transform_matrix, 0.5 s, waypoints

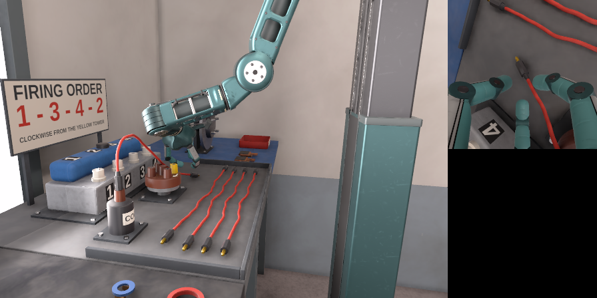R 391 -109 873, -6 -56 -82, 7 82 -57, 32, tips 0 -24 152, 21 12 152, -21 12 152. Base. Camera 98 814 1130, 19 -96 -22, -98 -19 2
matrix: -0.995 0.073 -0.063 0.391 0.096 0.821 -0.563 -0.109 0.010 -0.566 -0.824 0.873; gripper: 0.032; thumb: 0.000 -0.024 0.152; index: 0.021 0.012 0.152; middle: -0.021 0.012 0.152
base: 0.000 0.000 0.000

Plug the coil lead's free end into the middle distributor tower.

matrix: -0.999 0.024 -0.030 0.387 0.037 0.824 -0.566 -0.148 0.011 -0.567 -0.824 0.829; thumb: 0.000 -0.025 0.152; middle: -0.022 0.013 0.153
